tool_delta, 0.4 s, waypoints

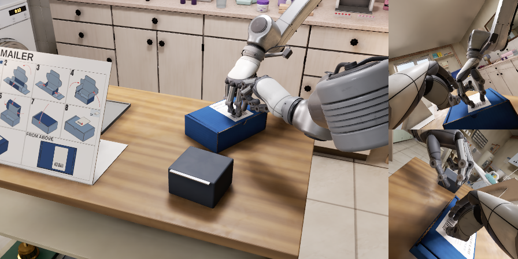R 141 527 1006, -4 100 -4, -63 -5 -77, 23, tips 15 31 134, 25 70 136, 7 70 135, -11 44 71. L 155 460 926, -39 64 66, 51 75 -43, 18, tips 16 -34 135, 26 -67 136, 6 -68 135, -11 -43 71. Base. Camera 1410, 1 51 86, 100 -1 0

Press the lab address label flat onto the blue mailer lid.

R499500496500500500501t500499500i500499500m500499500r500500500 L500500501500500500499t500499500m500501500r500500500
